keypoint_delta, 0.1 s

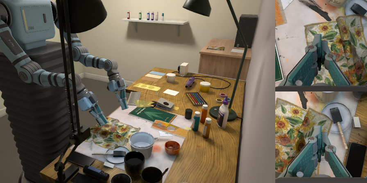R -161 535 825, 53 84 -11, -20 0 -98, 0. L -69 533 973, 31 84 -45, -72 -9 -68, 0. Camera 670, 0 42 91, 100 -1 0

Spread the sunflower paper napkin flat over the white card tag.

R500525500500500500500500500 L500525500
